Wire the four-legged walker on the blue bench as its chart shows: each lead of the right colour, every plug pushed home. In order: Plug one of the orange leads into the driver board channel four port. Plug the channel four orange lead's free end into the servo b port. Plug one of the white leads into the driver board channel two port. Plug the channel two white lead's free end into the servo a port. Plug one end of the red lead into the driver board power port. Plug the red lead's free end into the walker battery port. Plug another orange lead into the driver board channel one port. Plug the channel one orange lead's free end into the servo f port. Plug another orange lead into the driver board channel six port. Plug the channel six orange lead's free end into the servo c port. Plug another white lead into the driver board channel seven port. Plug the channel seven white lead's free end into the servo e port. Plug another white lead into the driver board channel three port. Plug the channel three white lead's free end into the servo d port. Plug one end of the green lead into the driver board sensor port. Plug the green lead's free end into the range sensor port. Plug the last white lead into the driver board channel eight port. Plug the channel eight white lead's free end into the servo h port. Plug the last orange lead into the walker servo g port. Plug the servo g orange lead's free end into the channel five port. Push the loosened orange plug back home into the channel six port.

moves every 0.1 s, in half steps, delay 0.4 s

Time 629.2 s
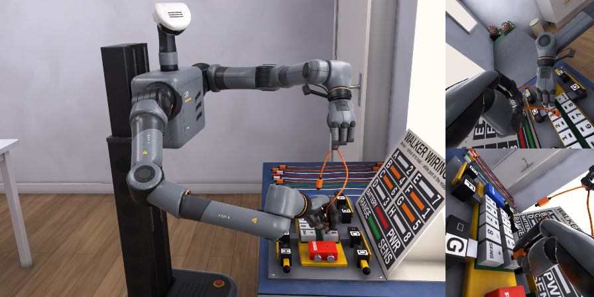C517 R565638507545589510552465578000t511546619i525561626m506555626r487548621e449598498 L577589527501600499505500600000t517460608i524450609m506455564r486458556e541553629

R504498504494492500500t505485503m500509501r499506499
R504498504492490500500t503494501m500504500
R502496504492490500500t502499500m500501500
R502494504494490500500t500502500m500499500
R502496504494492500500
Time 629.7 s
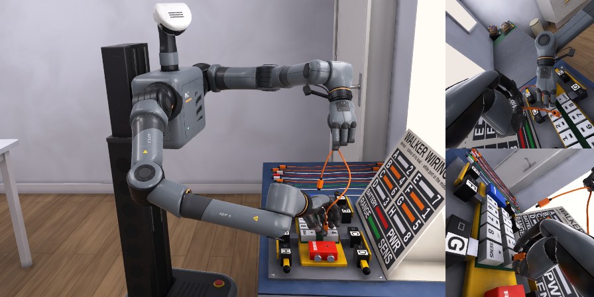C517 R565638507544589509550467580017t515531623i525565625m506564625r486564621e449597497 L577589526500600500505500600000t517460608i524450609m506455564r486458556e541553629

hold
hold
hold
hold
R500502502502498496500t500504500i500498501m500496500r500498500
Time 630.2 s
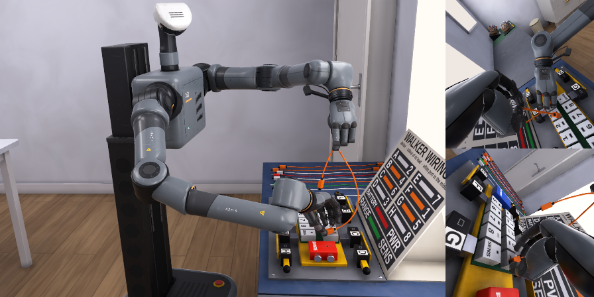C517 R566637508543590507543473586021t517528624i525566624m506565625r486565621e452595496 L577589526500600500505500600000t517460608i524450609m506455564r486458556e541552629

R500502504502498494500t500505500i500497501m500495500r500496500
R500500502502500496500t500505500i500496500m500495500
Rt500505500i499494500m500495500r500496500
Rt500505500i499494500m500495500r500496500
Rt500505500i499494500m500495500r500496500
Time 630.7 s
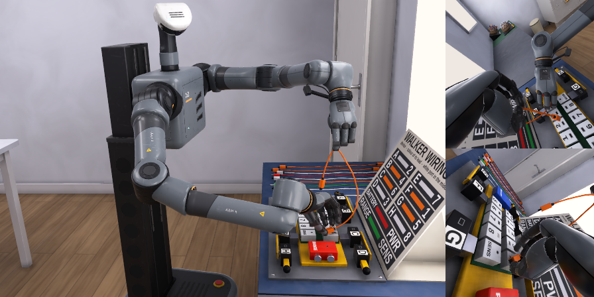C517 R566638508545589508542471586018t517530624i525565625m506563625r486564621e452596496 L577589526500600500505500600000t517460608i524450609m506455564r486458556e541553629

Rt500505500i500495500m500494500r500496500
Rt500505500i500499499m500495500r500496500
R500502500t500506498i499494498m500498499r501494500
Rt501506498r501493500
Rt501507497i499492498m500499499r501493500
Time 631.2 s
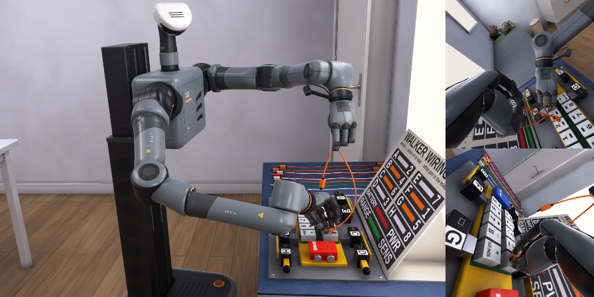C517 R566637508546588508542470586003t517537624i524558625m506556625r486558621e452596497 L577589526500600500505500600000t517460608i524450609m506455564r486458556e541553629

hold
hold
R500506500t501504499
R500512498
R500518496
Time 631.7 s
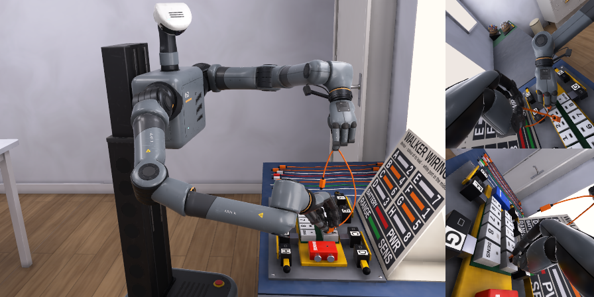C517 R566637509546588508542470586000t517542623i524555625m506553624r487550621e452596497 L577589526500600500505500600000t517460608i524450609m506455564r486458556e541553629

R500522496
R500526496
R500530496
R500532496
hold
R500534494
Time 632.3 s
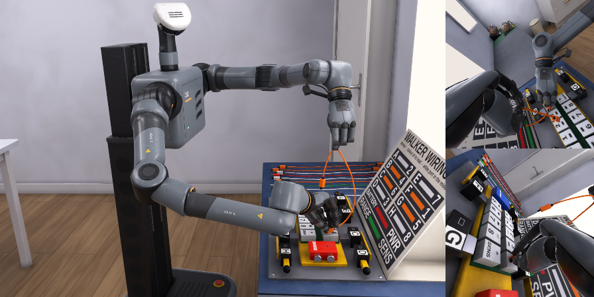C517 R566637509547588509541469586000t517542623i524554625m506552624r487547621e452597497 L577589526501600500505500600000t517460608i524450609m506455564r486458556e541553629

hold
hold
hold
R500520496t501502500i500496499m500501500r500502500
R500506496t501493501i500503500m500508501r499509501
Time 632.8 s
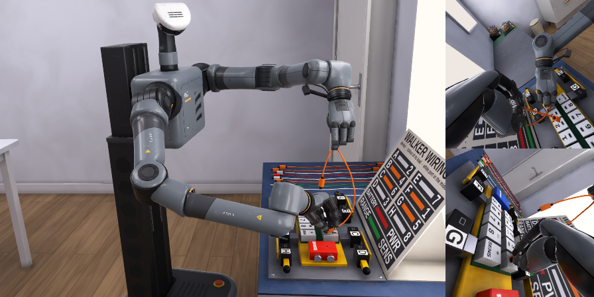C517 R566637508548587509541468586000t516543623i524555625m506552624r487547621e452597497 L577589527501600499505500600000t517460608i524450609m506455564r486458556e541553629

R502504496t500484501i501513500m500512500r498521502
Rt500482501i501515501m500514500r499516500
R500502500i501513499m500511500r499509499
R498496502t500493500i501505499r499506499
R490482502i500501499
R482464501
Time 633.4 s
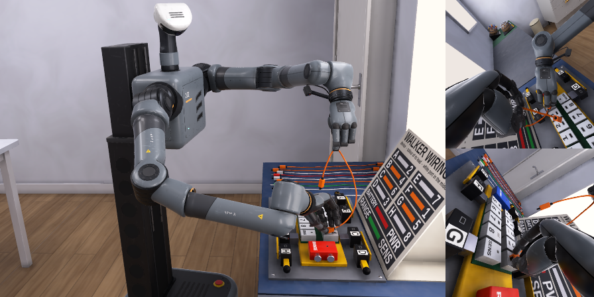C517 R566638508546588509542470586012t517533624i525562625m506561624r486561622e452597497 L577590526500600500505500600000t517460608i524450609m506455564r486458556e541553629

R474446501 L498496498
R470434505 L496492498
R466420505 L496486496
R464410505 L496480494
R464408507 L494474492
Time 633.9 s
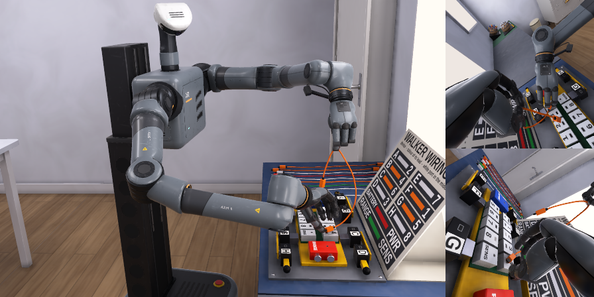C517 R563633508546588508542470586030t517524624i526571625m506570625r485570621e449594495 L577589526500600500505500600000t517460608i524450609m506455564r486458556e541553629

R467408515498498500500 L494470492
R475416535494496498500e480458491 L494464492
R486428559488496498500e490462492 L494458492
R501452580484496497500e506456490 L492452494500498500500
R514470596480494497500e528458489 L490448500
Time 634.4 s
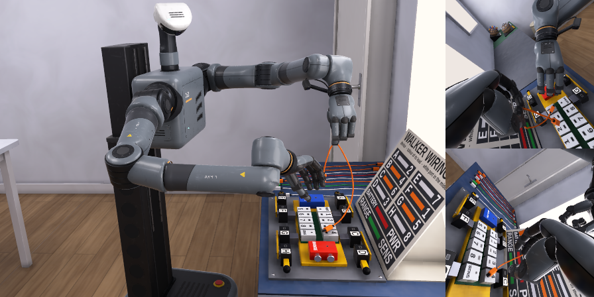C517 R553609509546588508542471586030t517523624i526570625m506570625r485570621e439582490 L576584524500600500505500600000t517460608i524450609m506455564r486458556e540550627

R518482599478494497500e540466491 L492446506500496500500
R522488601480494495500e556472494 L492448512
R522490603480494495500e570482497 L493452520500496500500
R522488601478494495500e580494501 L495454528500494500500
R522488601478492495500 L493456536500492502500
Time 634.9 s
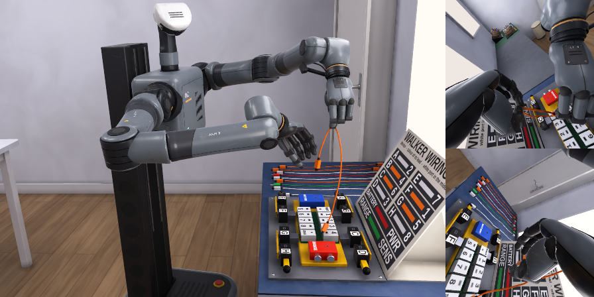C517 R553595529548588496538483591030t517523624i526570625m506570625r485570621e439570487 L574571523500600500504500600000t517460608i524450609m506455564r486458556e538544624

R522490603480492495500 L494460542500492502500
R520490601480494497500 L496464546500492500500
R520490597480494497500 L498466550500492500500
R517490585482494495500 L498470554500492502500e516486555
R513492572486496497500 L498472556502492502500
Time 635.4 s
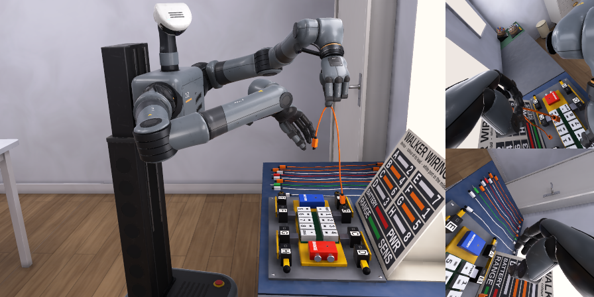C517 R559592556553583481532502595030t517523624i526570625m506570625r485570621e459566487 L572558530500600500498500600000t517460608i524450609m506455564r486458556e541538632

R510494556490496498500 L496470556502490500500
R508494542492496498500 L496472556500490500500
R503496522 L496474556500492502500
R500500506 L498472556500492502500
L498472554502492500500
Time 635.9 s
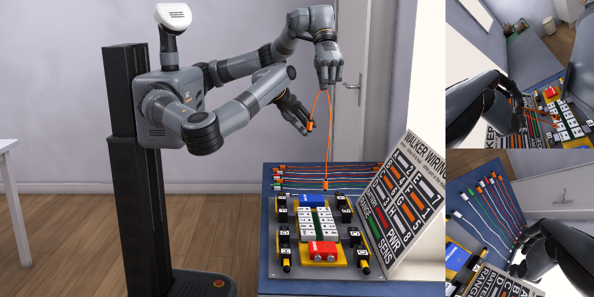C517 R564589579556577469528517594030t517523624i526570625m506570625r485570621e486565497 L571550545500600500490500599000t517460608i524450609m506455564r486458556e546535647

L496474554502492500500
L496474554500492502500
L498474552500492502500e496488542
L500476546502492500500e493488536
L498480540502492500500e493490532
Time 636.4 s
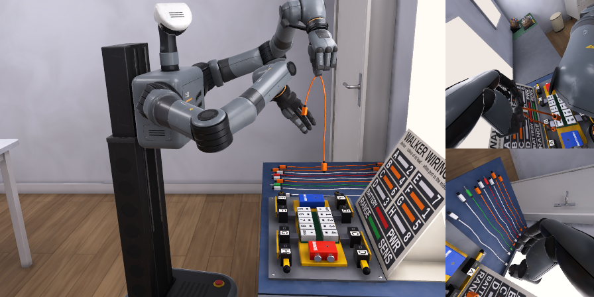C517 R564589583557575468527519594030t517523624i526570625m506570625r485570621e492565501 L570542560500600500481500598000t517460608i524450609m506455564r486458556e547534661

L497484534
L499484530500496502500
L501488526500496502500
L499492520502496500500
L498494512
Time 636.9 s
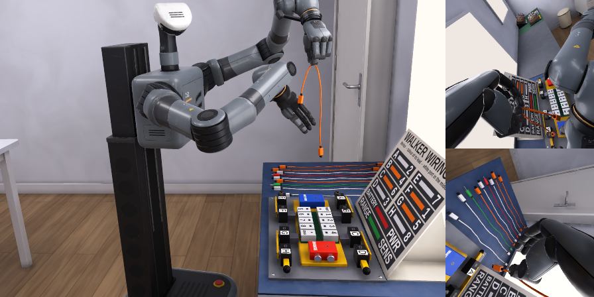C517 R564589583557575468527519594030t517523624i526570625m506570625r485570621e492565500 L570536574500600500474500596000t517460608i524450609m506455564r486458556e546532672

L498494506
hold
hold
hold
hold
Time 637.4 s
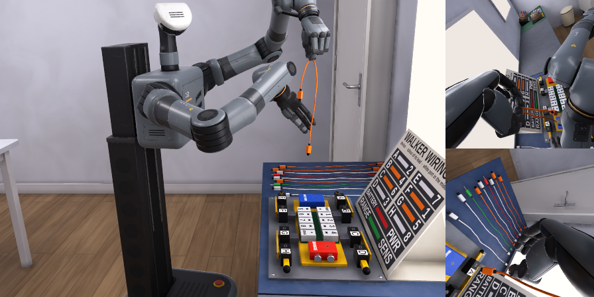C517 R564589583557575468527519594030t517523624i526570625m506570625r485570621e492565500 L569533579500600501471499596000t517460608i524450609m506455564r486458556e545531677

L500500500
hold
hold
hold
hold
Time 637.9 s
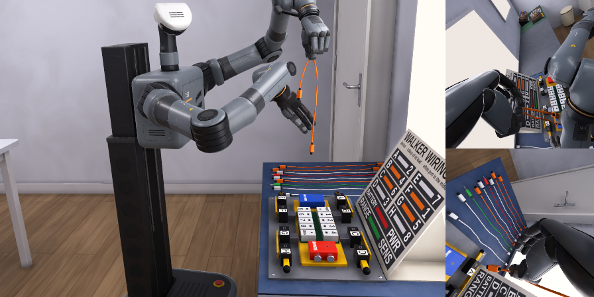C517 R564589583557575468527519594030t517523624i526570625m506570625r485570621e492565500 L569533579499600501471499596000t517460608i524450609m506455564r486458556e545531677

hold
hold
hold
hold
hold
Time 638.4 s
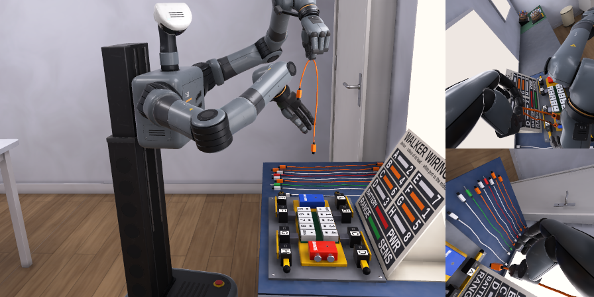C517 R564589583557575468527519594030t517523624i526570625m506570625r485570621e492565500 L569533579499600501471499596000t517460608i524450609m506455564r486458556e545531677

hold
hold
hold
hold
hold
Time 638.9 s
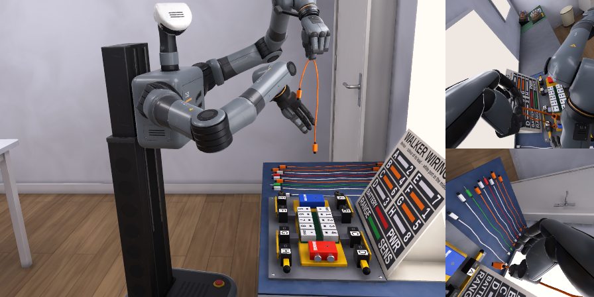C517 R564589583557575468527519594030t517523624i526570625m506570625r485570621e492565500 L569533579499600501471499596000t517460608i524450609m506455564r486458556e545531677

hold
hold
hold
hold
hold
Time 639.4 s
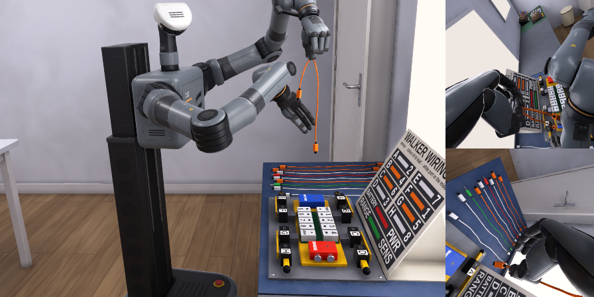C517 R564589583557575468527519594030t517523624i526570625m506570625r485570621e492565500 L569533579499600501471499596000t517460608i524450609m506455564r486458556e545531677

hold
R512518492494494502500m500501500r500501500 L500500502498506500500
R523536483490488504500 L502500502498512500500
R529546479490484506500 L504500502500518500500
R529548479490482506500 L502500502500524500500
R523540481490486504500 L502500502500526500500
R518530487492490502500 L502498504500526500500
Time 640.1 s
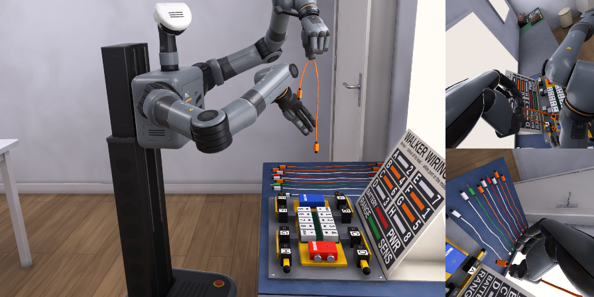C517 R566591581558575468524522594030t517523624i526570625m506570625r485570621e492565501 L569533580500600500474500597000t517460608i524450609m506455564r486458556e545531677

R508514494496494502500 L502498504500526500500
R502504498 L502500504502522500500
L502500502500516500500
L500500500500512500500
L500500500500508500500
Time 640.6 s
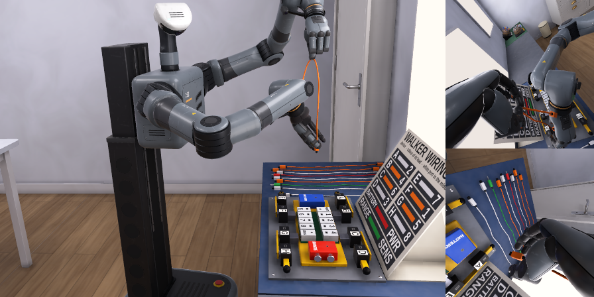C517 R573602577558575469511531594031t517523624i526570625m506571625r485571621e492569502 L570533580500600500497500600000t517460608i524450609m506455564r486458556e546533675

hold
hold
hold
hold
hold
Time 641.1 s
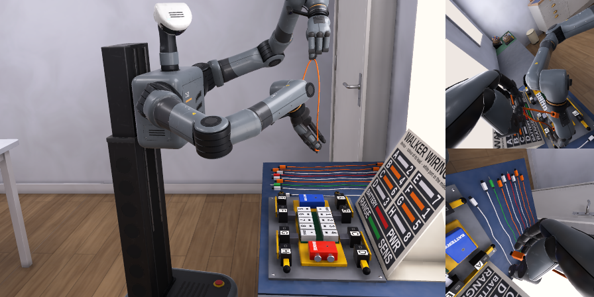C517 R573602577558575469510531594031t517523624i526570625m506571625r485571621e492569502 L571533580500600500509500600000t517460608i524450609m506455564r486458556e547534672

hold
hold
R500498500502496498500t500505500i500496500m500495500r500495500
R500496502504494496500t500506500
Rt500506500i500495500m500495500r500495500
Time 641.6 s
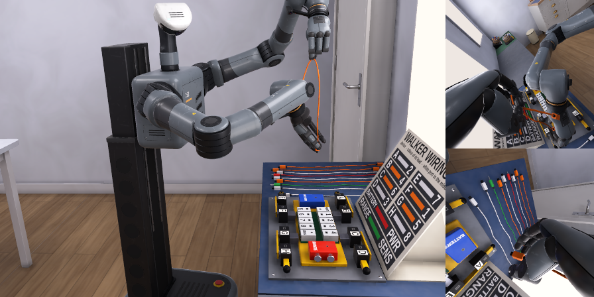C517 R573602577558575469510531594031t517523624i526570625m506571625r485571621e492569502 L571533580500600500509500600000t517460608i524450609m506455564r486458556e547534672

Rt500505500i500495500m500495500r500495500
Rt500505500i500495500m500495500r500495500
Rt500505500i500495500m500495500r500495500
R500500500t500505500i500495500m500495500r500494500
Rt500505500i500495500m500495500r500494500
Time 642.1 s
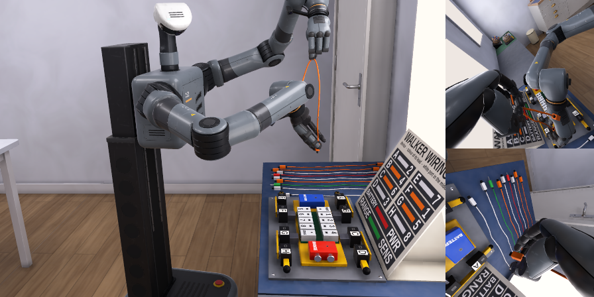C517 R573601577560575472508529595020t517529624i525566625m506565625r486566621e491570501 L571533580500600500509500600000t517460608i524450609m506455564r486458556e547534672

Rt500501500i500499500m500499500r500495500
Rt501513496i500494498m500497498
Rt503525489i499488494m500494496
Rt504532484i499483492m500490495r500499500
Rt504529486
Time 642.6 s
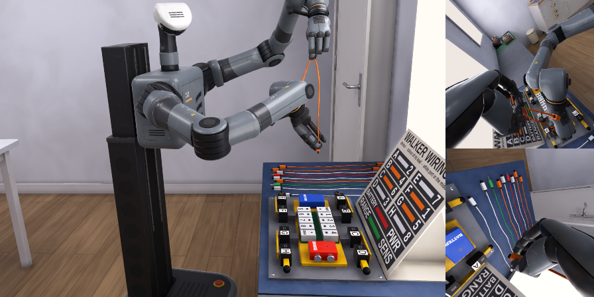C517 R573601577560575472508529595009t517534624i525560625m506559625r487557621e491570501 L571533580500600500509500600000t517460608i524450609m506455564r486458556e547534672

Ri498481492m500487494r500499500
Rt505526488
hold
hold
hold
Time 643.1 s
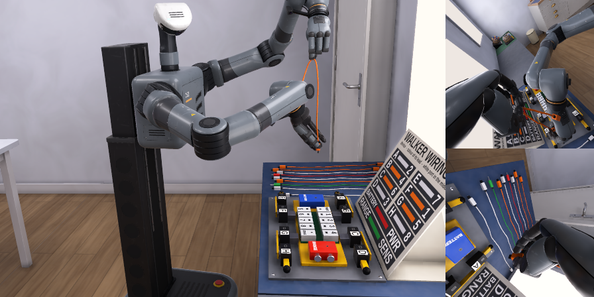C517 R573601577560575472508529595005t516539622i525560624m506561625r487555621e491570501 L571533580500600500509500600000t517460608i524450609m506455564r486458556e547534672

R497502472504500498500 L499508478
R494506442510500498500 L500518452
R489508418514502497500 L501530430e502498454
R488510402516502495500 L505538422
R488512396518502495500 L509546422
R488512394518502495500 L513552423
R488512392518502495500 L515558423
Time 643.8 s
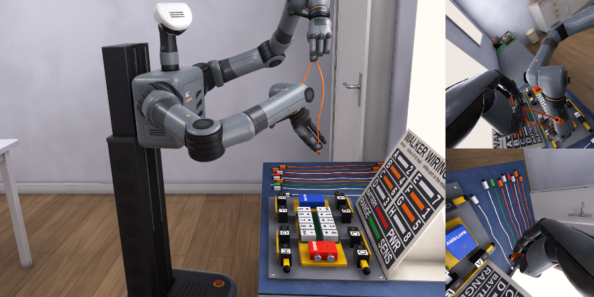C517 R572602572561575474508526596005t516539622i525560624m506561625r487554621e485571497 L571535576499600500509500600000t517460608i524450609m506455564r486458556e548534668

R486512392518502495500 L515558421
R486512390518502495500 L515556419
R488514392520502495500 L513556419
R488522394518504495500t506524489i499485494m500485493 L509556418
R488536400516504495500t504520491i499492497m500483492r500499500 L507562420
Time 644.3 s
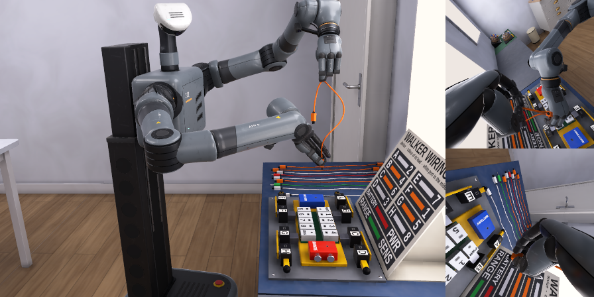C517 R569605544563576486511509599005t516539622i525560624m506561625r487554621e461573489 L574548554499600501509499600000t517460608i524450609m506455564r486458556e547537652

R489560424512502496500 L504578438e474520441
R494582452508502498500 L500590458e489532472
R499586480 L501588482
R500578496t504519492i499492497r500499500 L502578498
R498560502t504521491i499491496 L502560502
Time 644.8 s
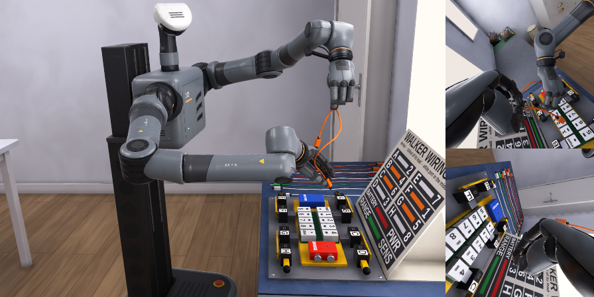C517 R565611515566575499513490599000t517542621i524550621m506562626r487554621e447580489 L577564532499600501510499600000t517460608i524450609m506455564r486458556e540541629

R498544502500500500500 L500542500
R500522500t504522490m500484492 L498522498
R500506500
hold
hold
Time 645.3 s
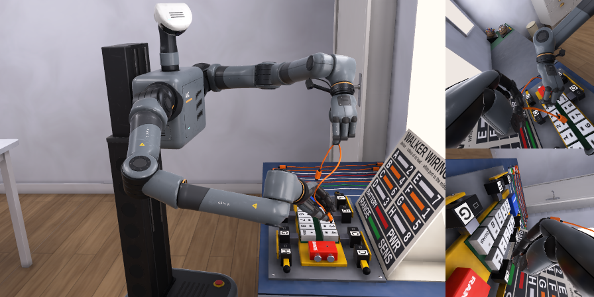C517 R565631509567574501513486598000t517541622i524550622m506561625r487552621e446591493 L577587526500600500509500600000t517460608i524450609m506455564r486458556e540551627

hold
R500500500
hold
hold
hold
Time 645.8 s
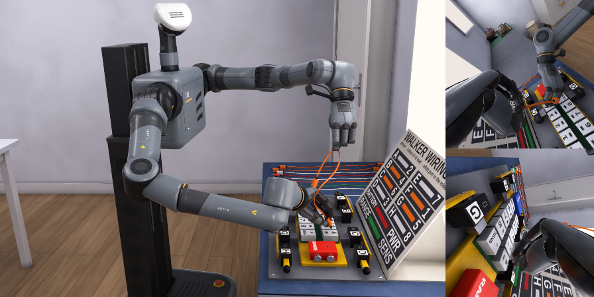C517 R565634509567574501513486598000t517541622i524550622m506561625r487552621e447592494 L577589526500600500509500600000t517460608i524450609m506455564r486458556e540552627

hold
hold
Rt504521491m500483492
hold
hold
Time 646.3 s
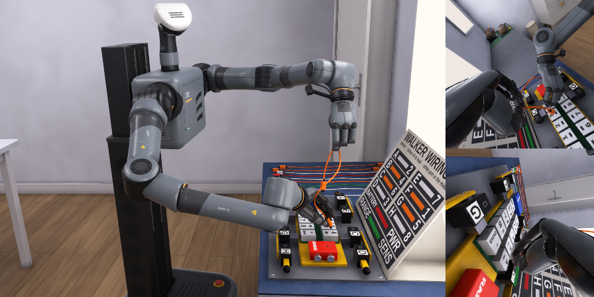C517 R565634508567574501513486598000t517541622i524550622m506561625r487552621e447592494 L577589526500600500509500600000t517460608i524450609m506455564r486458556e540552627

hold
hold
hold
hold
Rm500482491r500499500
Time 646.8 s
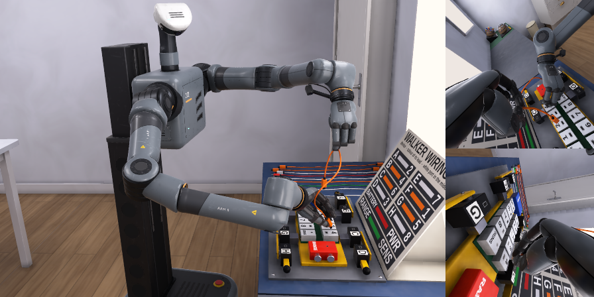C517 R565634509567574501513486598000t517541622i524550622m506560625r487552621e447592494 L577589526500600500509500600000t517460608i524450609m506455564r486458556e540552627

hold
hold
hold
hold
hold
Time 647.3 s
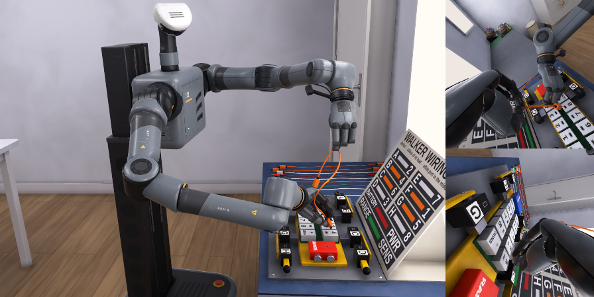C517 R565634509567574501513486598000t517541622i524550622m506560625r487552621e447592494 L577589526500600500509500600000t517460608i524450609m506455564r486458556e540552627

hold
hold
hold
hold
hold
